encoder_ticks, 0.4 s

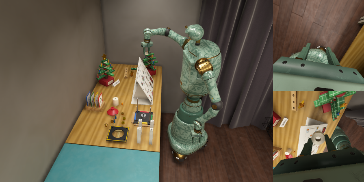R joints 114 62 -96 103 -120 120 68, 459 -335 1119, 1 1 -100, -92 -38 -1, 41. L joints -21 27 -38 66 6 -44 -27, 24 339 496, -5 19 -98, 100 2 -5, 54. Torso joints 353. Base. Camera 662 1588 1954, -4 -83 -56, -100 5 0
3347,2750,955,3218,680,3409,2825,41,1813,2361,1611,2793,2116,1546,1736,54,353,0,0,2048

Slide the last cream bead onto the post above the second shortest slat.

3348,2748,955,3219,679,3411,2826,31,1813,2361,1610,2792,2115,1548,1736,54,353,-4,-9,1990
